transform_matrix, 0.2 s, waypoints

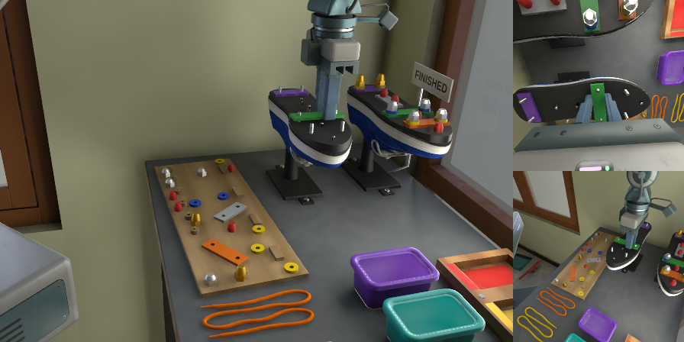R 638 -193 948, 0 0 -100, -67 -74 0, 23. Base. Camera -107 -527 1229, 76 47 -44, 54 -84 3
matrix: 0.743 -0.670 0.003 0.638 -0.670 -0.743 -0.002 -0.193 0.004 0.000 -1.000 0.948; gripper: 0.023
base: 0.000 0.000 0.000

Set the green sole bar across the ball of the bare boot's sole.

matrix: 0.742 -0.670 0.003 0.638 -0.670 -0.742 -0.003 -0.193 0.004 0.000 -1.000 0.943; gripper: 0.000
